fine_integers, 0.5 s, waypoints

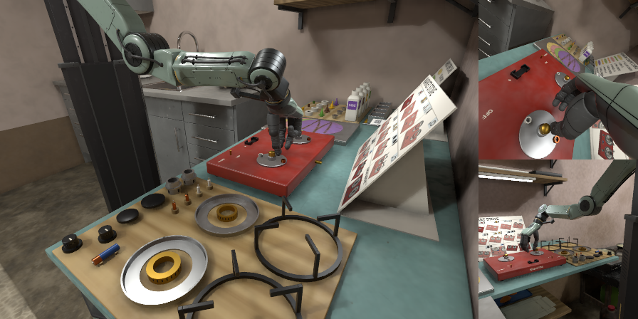R 367 545 86, 0 0 -100, -67 74 0, 34, tips 14 28 148, 31 81 150, 8 81 150, -14 48 80. Base. Camera 1005 259 373, -88 21 -43, 26 97 -4
36673,54477,8640,-11213,29311,42,3365,1365,2823,14843,3075,8096,15010,818,8100,15007,-1366,4820,7964,0,0,0

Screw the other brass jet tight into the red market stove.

37363,53991,8583,-11199,29344,30,3729,2106,2506,14958,3074,8102,15008,816,8096,15010,-1368,4819,7975,-13,0,6
